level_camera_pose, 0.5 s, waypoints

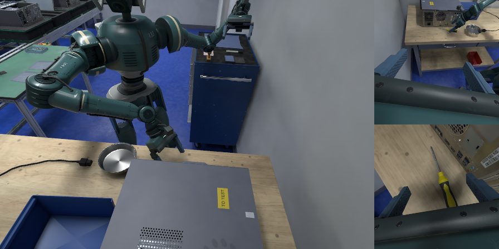R -30 614 465, 49 80 -34, -48 -8 -88, 110. L 252 320 993, -23 45 -86, -94 11 31, 110. Camera 1576, 2 68 74, 100 -4 0
R492653366549580466452492412110 L563580498477545414406511531110

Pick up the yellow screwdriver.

R493661361550580466453492412054
